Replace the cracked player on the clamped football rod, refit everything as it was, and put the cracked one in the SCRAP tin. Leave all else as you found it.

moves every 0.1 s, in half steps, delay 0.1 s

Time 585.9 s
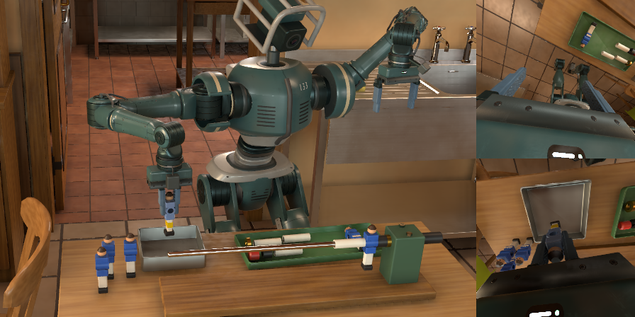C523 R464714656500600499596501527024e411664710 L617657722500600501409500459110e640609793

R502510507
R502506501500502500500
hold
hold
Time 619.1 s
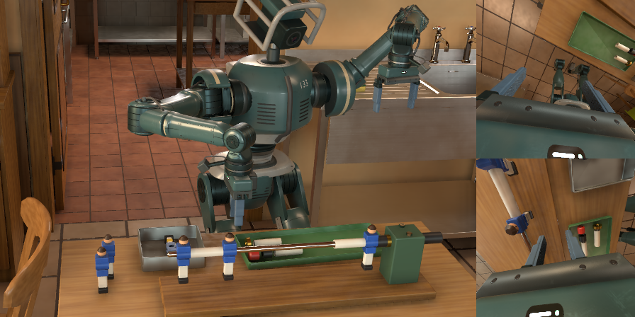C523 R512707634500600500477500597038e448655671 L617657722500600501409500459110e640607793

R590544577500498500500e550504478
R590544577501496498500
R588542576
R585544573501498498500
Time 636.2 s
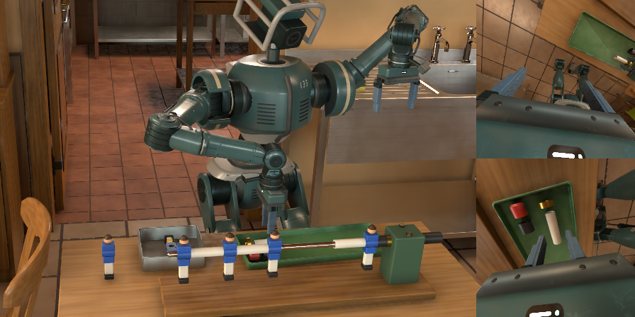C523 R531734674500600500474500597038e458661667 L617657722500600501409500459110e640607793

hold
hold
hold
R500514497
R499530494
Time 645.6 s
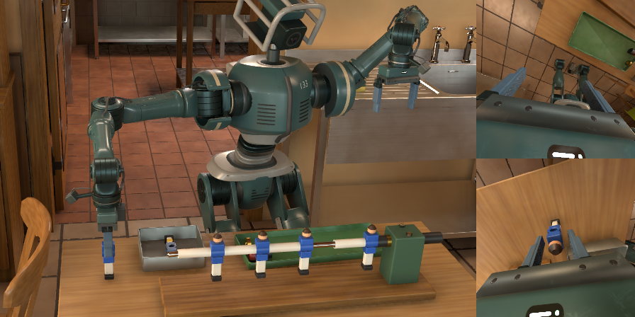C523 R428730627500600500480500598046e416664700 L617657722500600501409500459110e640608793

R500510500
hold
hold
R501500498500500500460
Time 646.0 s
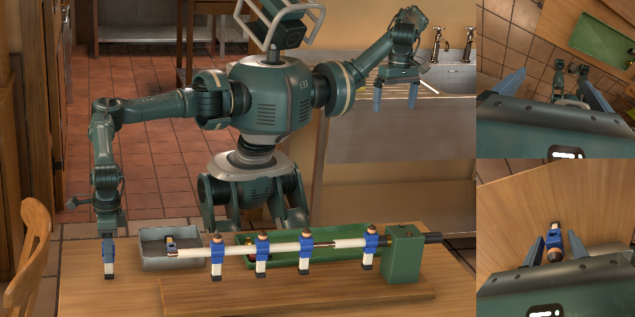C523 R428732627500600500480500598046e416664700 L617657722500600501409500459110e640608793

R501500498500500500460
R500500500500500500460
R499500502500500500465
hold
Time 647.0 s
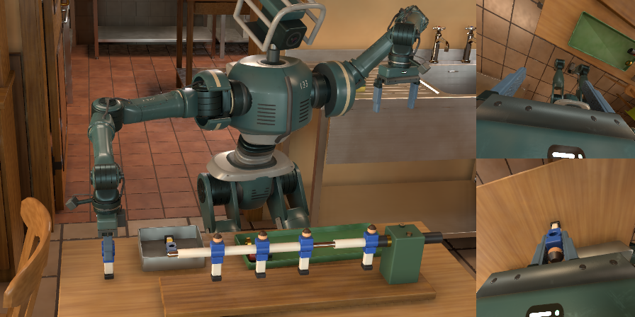C523 R429730627500600500480500598024e416663700 L617657722500600501409500459110e640608793

R537458465e526484467
R556468447e541482443
R570478435e554482433
R574480431
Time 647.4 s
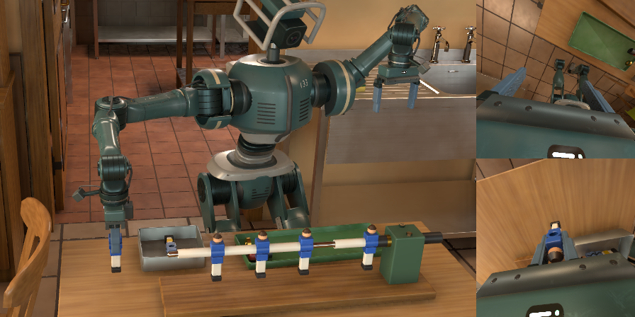C523 R438722618500600500480500598024e424660689 L617657722500600501409500459110e641607793

R574482431
R572484437
R568486444
R556492467
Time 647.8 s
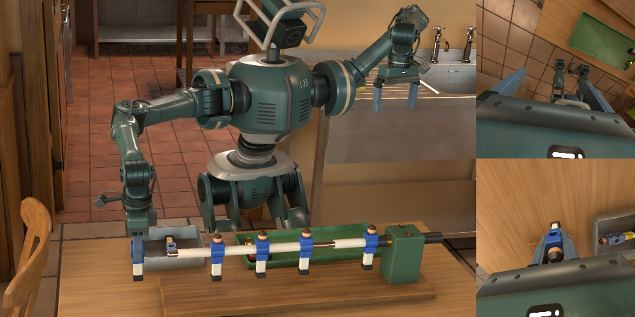C523 R453719604500600501480499598024e440658676 L617657722500600501409500459110e641607793

R543496487
R524498498
R512498501
hold
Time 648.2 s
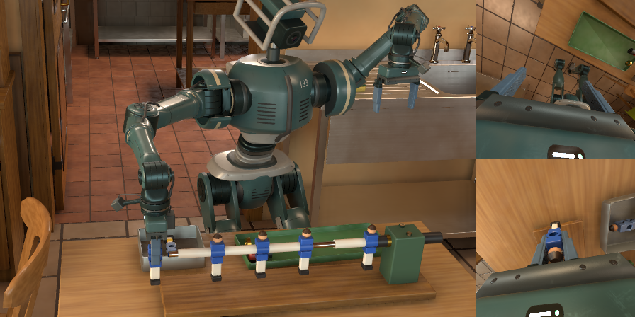C523 R461718601500600500480500598024e443658674 L617657722500600501409500459110e641607793

hold
hold
R507500501
R515500504
R522500504
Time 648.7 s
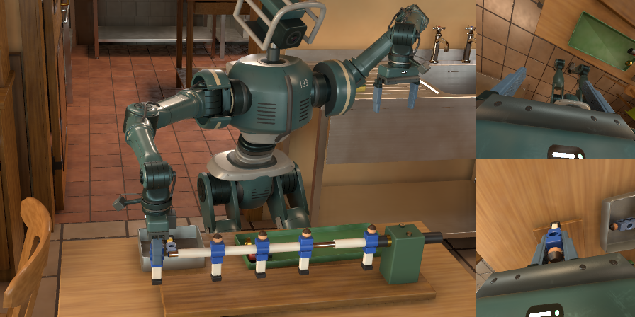C523 R462718601500600500480500598024e443658674 L617657722500600501409500459110e641607793

R524498506
R538500507
R556500513
R566500516
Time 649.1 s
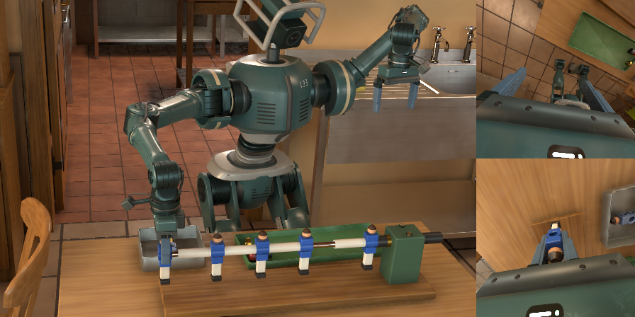C523 R469718603500600500480500598024e444657673 L617657722500600501409500459110e641607793

R567500514e519492489
R556500513e516492492
R543500510500500500520e512496494
R524500506e507500498
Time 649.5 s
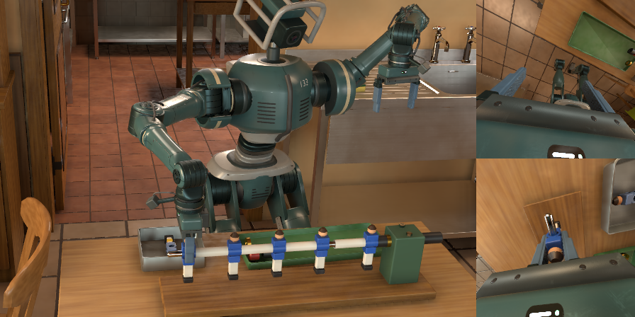C523 R482718605500600500480500598024e447656672 L617657722500600501409500459110e641607793

Re503498500
hold
hold
hold
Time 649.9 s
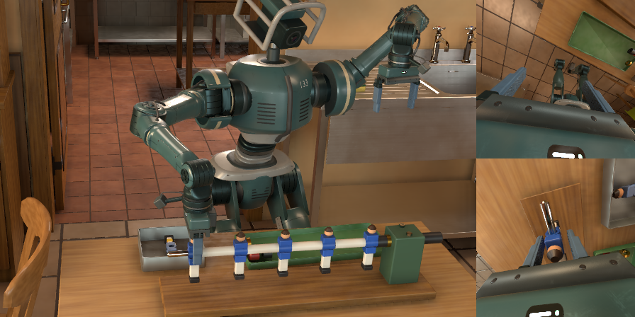C523 R484718606500600500480500598044e448656671 L617657722500600501409500459110e641607793

hold
hold
R500482500
R500460500
R503428502
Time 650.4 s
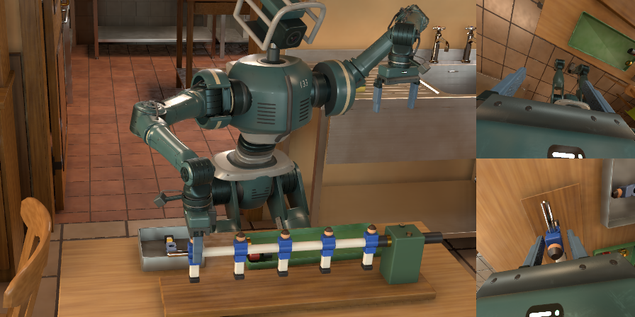C523 R484714606500600500480500598044e448654672 L617657722500600501409500459110e641607793

R507406508
R520414526
R537446544500498500500
R555494563
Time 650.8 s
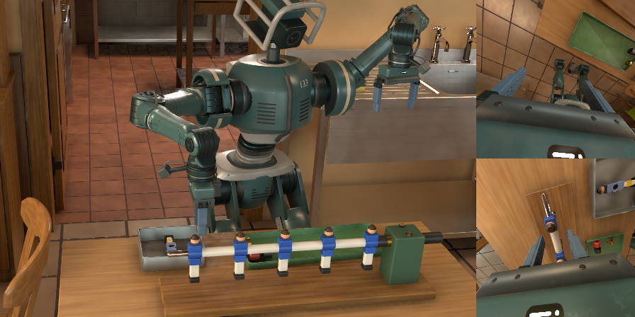C523 R488698611500600500479500598044e446649673 L617657722500600501409500459110e641607793

R567532577500498500500
R574556585500496500500e488506506
R575562586501496498500
R575562586
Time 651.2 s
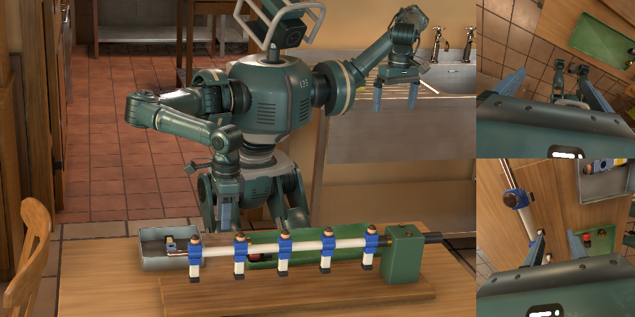C523 R504707628500600499477501597044e444650674 L617657722500600501409500459110e640607793

R572564586503498500500
R574564585501496498500
R574564585501496498500
R569562581500496500500
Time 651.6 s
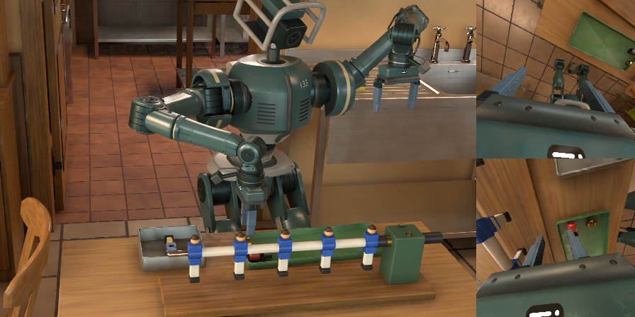C523 R519721647500600500475500597044e449654671 L617657722500600501409500459110e640607793

R562558573e547512478
R543552549e538512484
R522546524e523514490
R507530508
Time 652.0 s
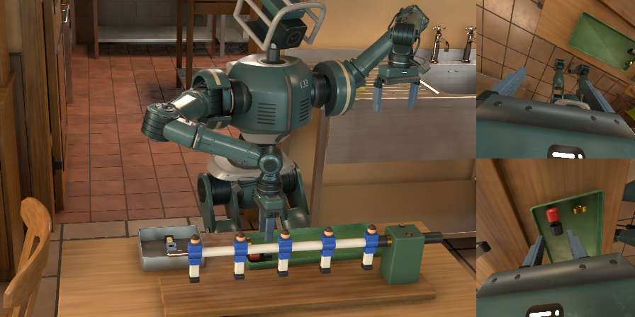C523 R529732658499600500474500597044e457657667 L617657722500600501409500459110e641607793

R502514501
hold
hold
hold
R501514498
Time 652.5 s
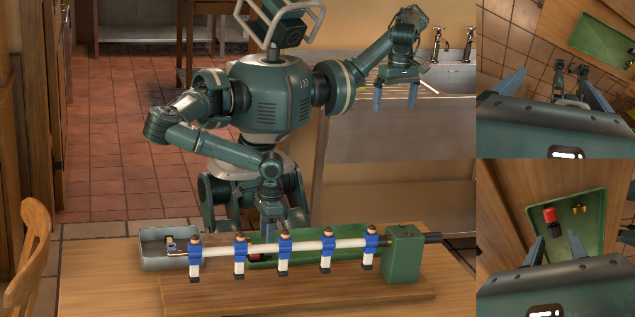C523 R529734658500600500474500596044e457657667 L617657722500600501409500459110e641607793

R502530497
R504544498
R503548500
R500538500500498500500
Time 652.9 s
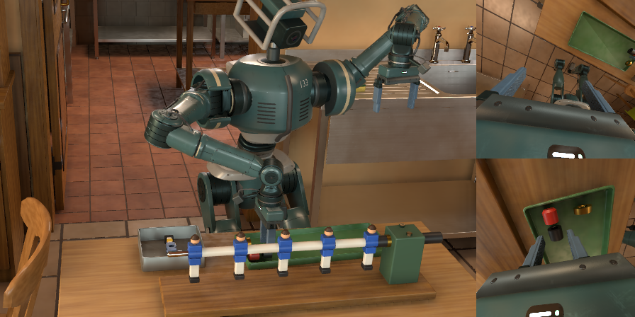C523 R529741658500600500474500597044e459661666 L617657722500600501409500459110e641607793

R500524500
R500512500
hold
hold
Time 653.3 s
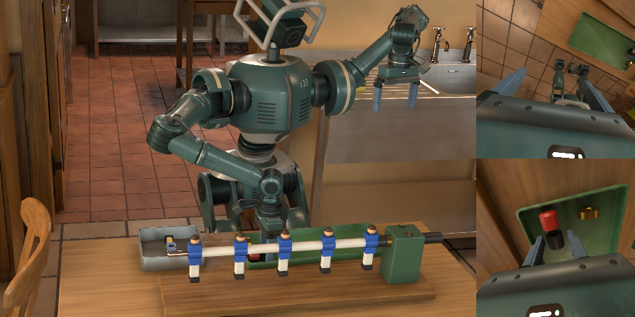C523 R529746658500600500473500596044e460663666 L617657722500600501409500459110e641607793

R500498500500500500460
R500498500500500500460
R500500500500500500461
R500500500
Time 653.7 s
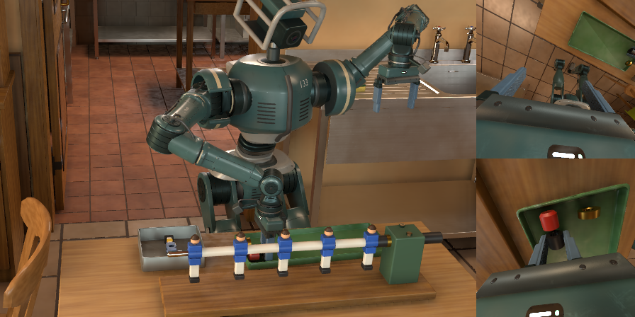C523 R529745658500600500473500596029e460663666 L617657722500600501409500459110e641607793

hold
hold
R500482500
R497462498
R480440490
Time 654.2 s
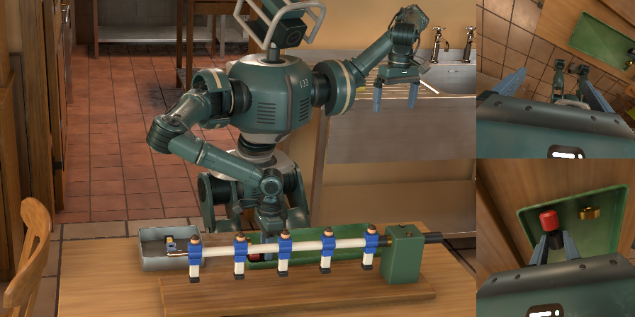C523 R529743658500600500473500596028e459661667 L617657722500600501409500459110e641607793

R460428477500502500500
R429438461
R405458447500502500500e422482538
R391468438500504500500
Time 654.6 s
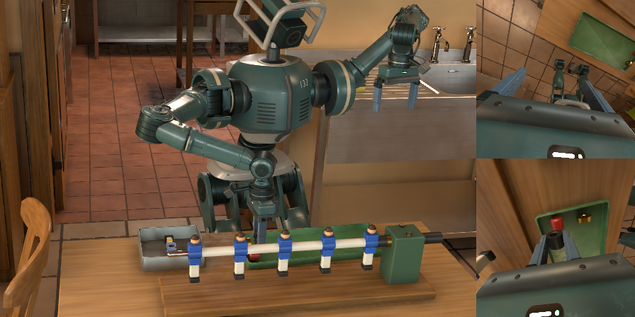C523 R518730651500600500474500597028e446656673 L617657722500600501409500459110e641607793

R389468437
R388470439502502501500
R389470437500504503500
R389470437499504502500
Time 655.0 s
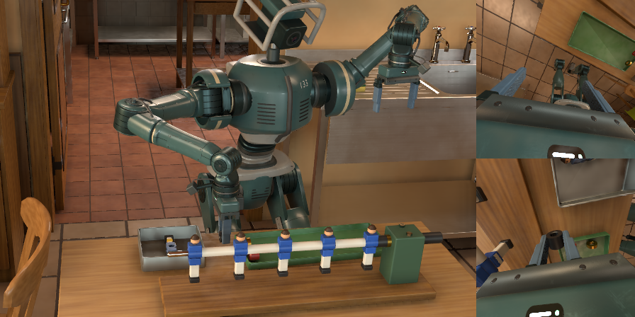C523 R494723638501600500476500597028e432657681 L617657722500600501409500459110e640607793

R389470437
R389470437500502500500e478496521
R392470437e492494507
R402478427499502502500e509492492
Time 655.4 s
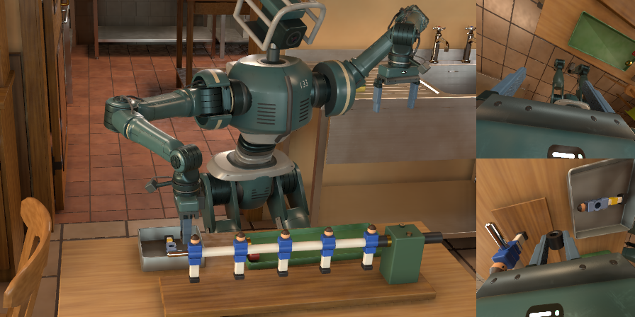C523 R471716624501600500478500598028e427657686 L617657722500600501409500459110e641607793

R418488416499504502500
R454502409
R490514414
R522516442
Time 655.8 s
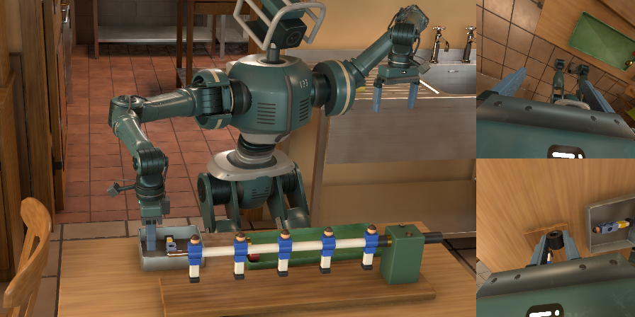C523 R456715607501600501480500598028e438656677 L617657722500600501409500459110e641607793

R536510473
R529504492
R514502498
R506502499
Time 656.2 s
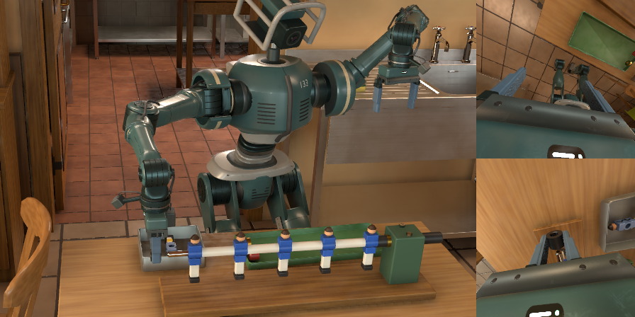C523 R461716601500600500480500598028e443656674 L617657722500600501409500459110e641607793

hold
hold
hold
R509500502
R515500504
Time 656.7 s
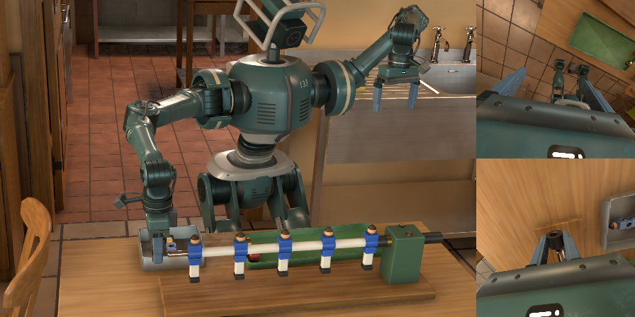C523 R462717601500600500480500598028e443656674 L617657722500600501409500459110e641607793

R520498503
R525498504
R539500508
R554502512
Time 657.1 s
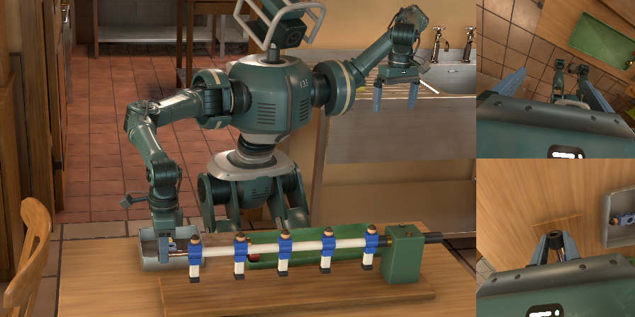C523 R467716602500600500480500598028e444656674 L617657722500600501409500459110e641607793

R553502510
R541502509502500501514
R522500504
hold
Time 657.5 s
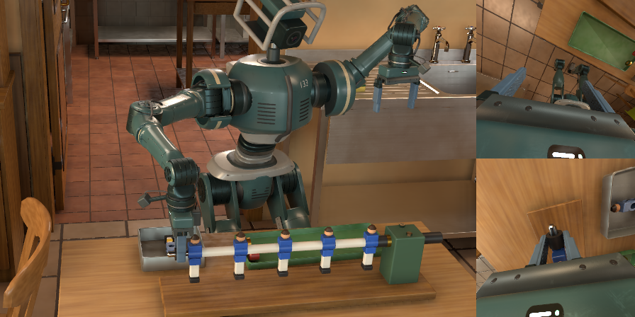C523 R477717604499600500480500598039e446656672 L617657722500600501409500459110e641607793

R500500500
hold
hold
R500484500
R499464502
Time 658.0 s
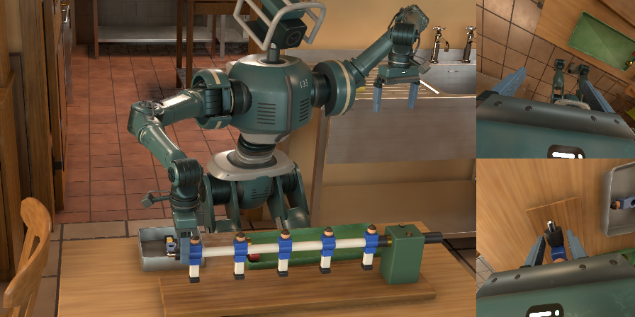C523 R477717604500600500480500598042e446655672 L617657722500600501409500459110e641607793

R500432503
R502412507500500500504e501462506
R514414521
R525436542500498500500
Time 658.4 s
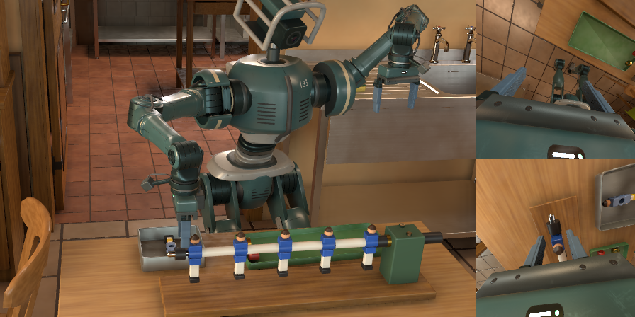C523 R477701605500600500480500598046e445649674 L617657722500600501409500459110e641607793

R538480565
R548518582500498500500
R553544592
R556554594501496498500
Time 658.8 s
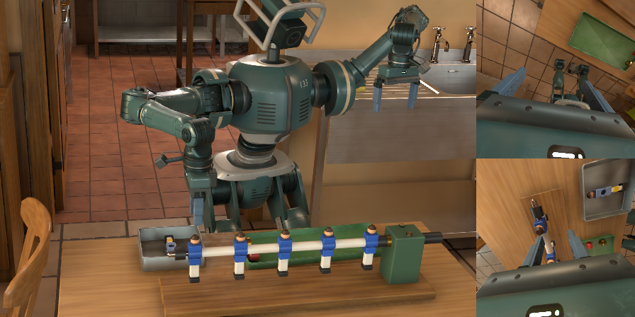C523 R486699620500600499478501598046e437649679 L617657722500600501409500459110e641607793

R556558594
R556560594e491512505
R556560594503498500500e496506502
R556558594501496498500
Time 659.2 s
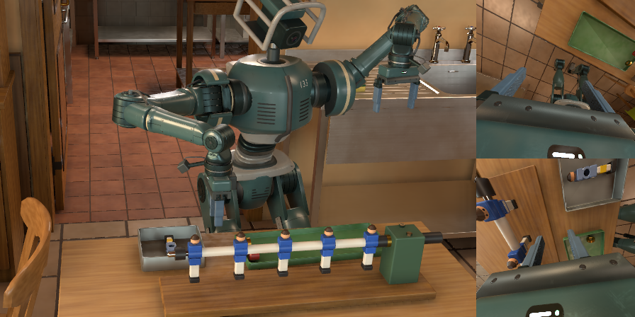C523 R498711640500600500477500597046e435652680 L617657722500600501409500459110e640607793

R556558594
R555558593500498500500
R551554588502496501500
R546550578
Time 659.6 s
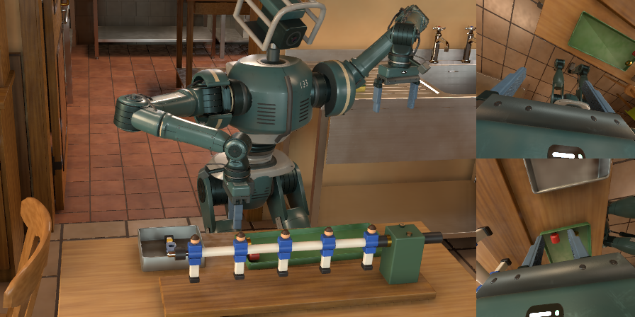C523 R510723660499600499475501597046e439655677 L617657722500600501409500459110e640607793

R531548552501498498500
R516544525e517512488
R504530508e509506495
R500514500e504500498
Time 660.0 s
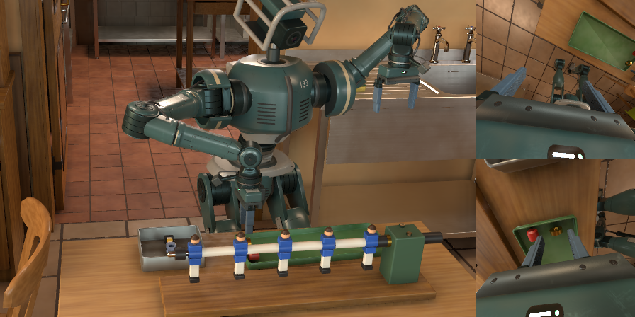C523 R515733670500600500473500596046e443657674 L617657722500600501409500459110e641607793

hold
hold
hold
R501514498
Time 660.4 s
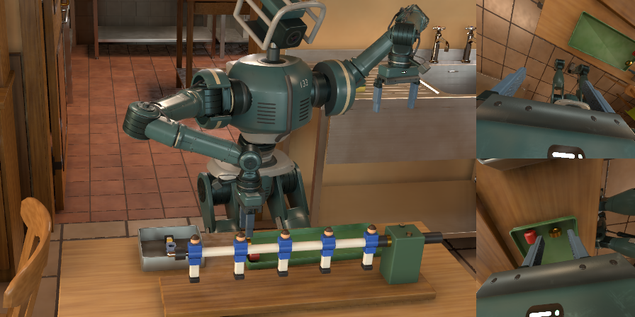C523 R515734670500600500473500596046e443657674 L617657722500600501409500459110e641607793

R502530497
R502544497
R501548498
R500538500
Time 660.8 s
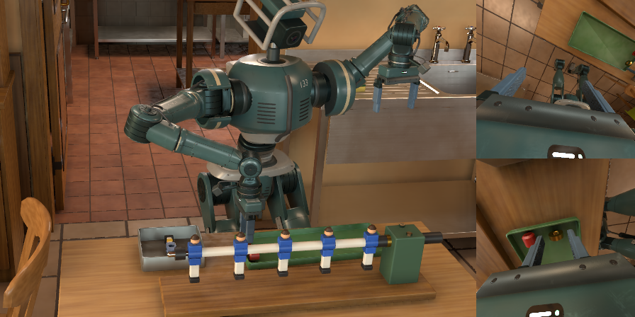C523 R516741669500600500473500596046e445660672 L617657722500600501409500459110e641607793

R498522499
R501510498
R500504500
hold
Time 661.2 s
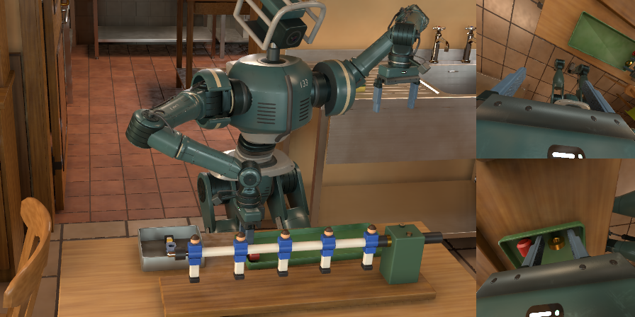C523 R516745669500600500473500596046e446662672 L617657722500600501409500459110e641607793

R500498500500500500460
R500498500500500500460
R500500500500500500460
hold
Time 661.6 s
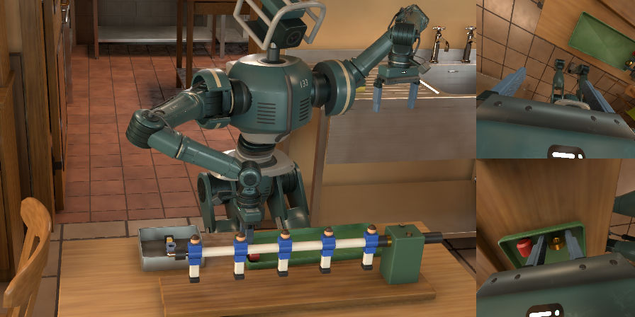C523 R515745669500600500473500596031e446662672 L617657722500600501409500459110e641607793

hold
hold
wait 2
R500484500
R498464499
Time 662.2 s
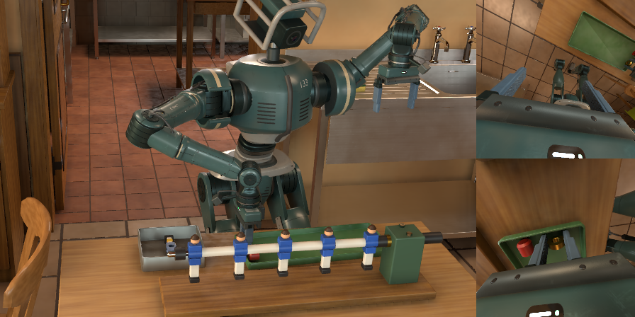C523 R515744669500600500473500596030e446661672 L617657722500600501409500459110e641607793

R487442487
R470432474500502500500
R444442452
R421462432500502500500
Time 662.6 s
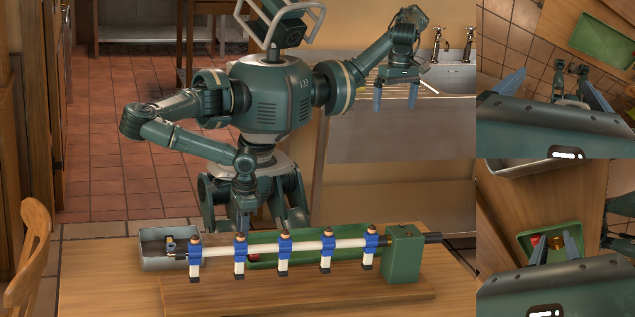C523 R509732663500600500474500597030e437658677 L617657722500600501409500459110e641607793

R410472420500504500500e445494546
R407476418
R407476418499502502500
R407476418499502502500
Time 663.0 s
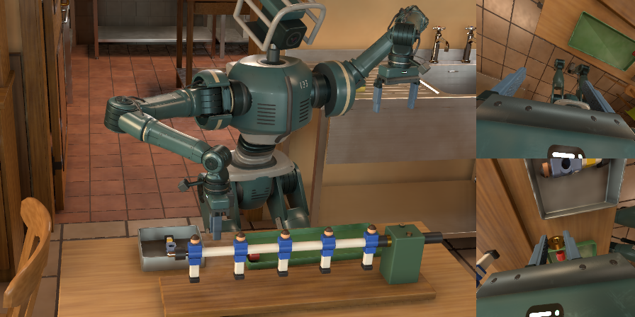C523 R489726646501600500476500597030e427658686 L617657722500600501409500459110e640608793

R407476418499504502500
R408476419
R408476419499502502500
R411478416499502502500e511490489
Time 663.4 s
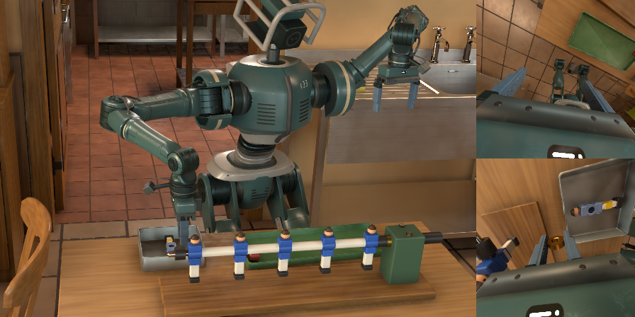C523 R469721629501600500478500598030e425658689 L617657722500600501409500459110e640607793

R424480409499502502500e529482472
R442482402499502502500e549486452
R472488405
R500494414
